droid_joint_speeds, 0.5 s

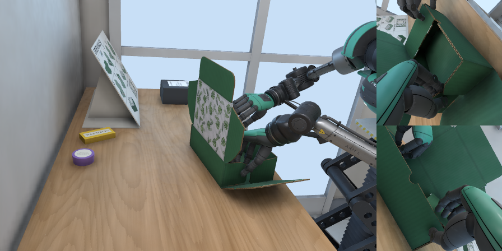R joints 47 42 -63 123 0 -47 35, 512 0 71, 62 10 -78, 54 67 51, 30, tips 15 27 123, 21 74 125, 3 71 124, -12 70 122, -28 72 109. L joints 33 52 -24 110 68 -65 -46, 526 217 43, 34 12 -93, -35 94 -1, 0, tips 16 -38 124, 24 -50 126, 4 -50 125, -13 -49 120, -27 -48 108. Torso joints 243. Base. Camera 687 891 454, -2 -91 -41, -100 -2 8

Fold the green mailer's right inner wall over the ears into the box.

[0.04, -0.09, -0.12, -0.04, -0.16, -0.21, -0.18, 0.70, 0.000, 0.000, 0.000, 0.000, 0.000, 0.000, 0.000, 0.000, 0.000, 0.000, 0.000, 0.000, 0.000, 0.000, 0.000, 0.00, 0.00, 0.00, 0.00, 0.00, 0.00, 0.00, 1.00, 0.000, 0.002, 0.002, 0.001, 0.002, -0.002, 0.000, 0.000, 0.000, 0.000, 0.000, 0.000, 0.000, 0.000, 0.000, 0.000, 0.000, 0.000, 0.000]
